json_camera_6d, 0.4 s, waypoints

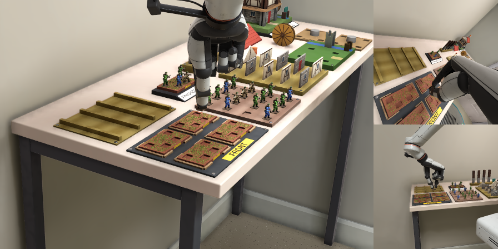R 30 -56 1188, -3 90 44, -2 -44 90, 0, tips 21 52 177, 23 80 178, 9 63 94, -14 59 84, -30 58 76. Camera 501, 5 -92 -40
{"arm": {"position": [0.030, -0.056, 1.188], "rotation": [-0.999, -0.019, -0.034, -0.022, -0.436, 0.899], "gripper": 0.000, "thumb": [0.021, 0.052, 0.177], "index": [0.023, 0.080, 0.178], "middle": [0.009, 0.063, 0.094], "ring": [-0.014, 0.059, 0.084], "little": [-0.030, 0.058, 0.076]}}

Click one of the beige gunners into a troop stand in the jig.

{"arm": {"position": [-0.015, -0.038, 1.148], "rotation": [-0.999, -0.024, -0.041, -0.026, -0.430, 0.903], "gripper": 0.000, "thumb": [0.022, 0.058, 0.175], "index": [0.023, 0.076, 0.177], "middle": [0.009, 0.063, 0.094], "ring": [-0.015, 0.060, 0.083], "little": [-0.030, 0.058, 0.076]}}
